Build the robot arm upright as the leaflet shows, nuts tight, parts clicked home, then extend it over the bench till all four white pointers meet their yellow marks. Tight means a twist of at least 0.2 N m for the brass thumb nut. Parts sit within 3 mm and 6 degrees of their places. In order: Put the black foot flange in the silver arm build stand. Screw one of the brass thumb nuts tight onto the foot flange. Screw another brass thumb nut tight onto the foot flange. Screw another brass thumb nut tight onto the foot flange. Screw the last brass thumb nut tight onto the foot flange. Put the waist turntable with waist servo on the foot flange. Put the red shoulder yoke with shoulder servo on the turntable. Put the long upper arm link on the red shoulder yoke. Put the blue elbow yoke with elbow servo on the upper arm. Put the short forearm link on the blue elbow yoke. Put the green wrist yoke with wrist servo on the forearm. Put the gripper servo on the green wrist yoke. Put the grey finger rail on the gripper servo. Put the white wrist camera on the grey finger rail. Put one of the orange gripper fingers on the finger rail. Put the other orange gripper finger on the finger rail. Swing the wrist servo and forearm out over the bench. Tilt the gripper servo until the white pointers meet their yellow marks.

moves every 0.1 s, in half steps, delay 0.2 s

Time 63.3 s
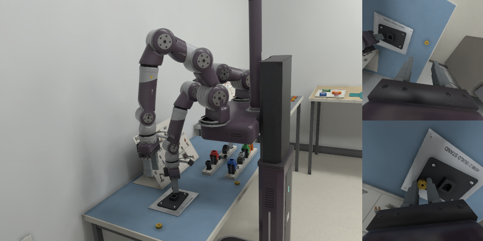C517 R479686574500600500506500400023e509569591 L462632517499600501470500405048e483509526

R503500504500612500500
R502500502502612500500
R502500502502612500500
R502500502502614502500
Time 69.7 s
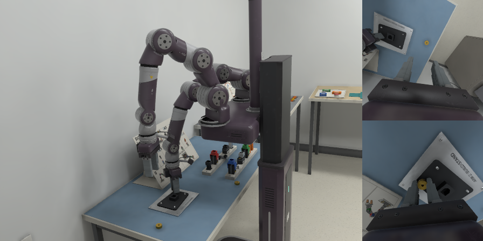C517 R479687574500600500527500404023e509569591 L462632517499600501470500405048e483509526

R503500504502612500500
R503500504502614500500
R503500504502614500500
R502500502502614500500
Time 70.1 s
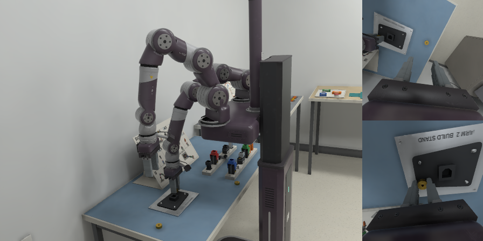C517 R479687574500600500447500415023e509569591 L462632517499600501470500405048e483509526

R502500502502612500500
R502500502502612500500
R502500502502612500500
R502500502502612502500
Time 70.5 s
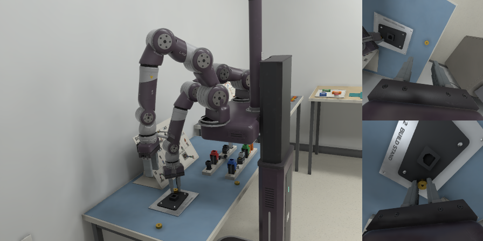C517 R479687574500600500401500483023e509569591 L462632517499600501470500405048e483509526

R502500502502614502500
R502500502500604500500
R502500502500568500500
hold
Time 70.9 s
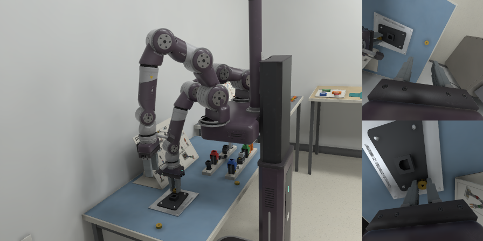C517 R479687574500600500421500562023e509569591 L462632517499600501470500405048e483509526

R502500502500504500500
hold
R502500502500492500513
R502500502500456500500
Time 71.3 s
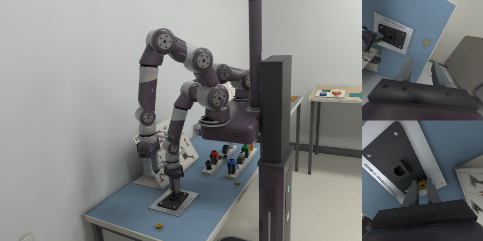C517 R479687574500600500435500576023e509569591 L462632517499600501470500405048e483509526

R500498502500416500500
R500498500500398500500
R502498500498394500500
R502498502498394500500
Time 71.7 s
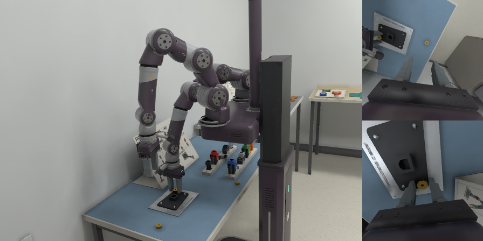C517 R479687574500600500410500543036e509569591 L462632517499600501470500405048e483509526

R500498502500394500500
R502498500500394500500
R502498500500394500500
R502498502500394498500
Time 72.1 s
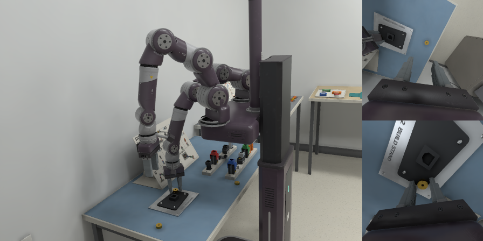C517 R479687574500600500406500467036e509569591 L462632517499600501470500405048e483509526

R502498502500394498500
R502498500498394500500
R502498500498394500500
R502498502500394498500
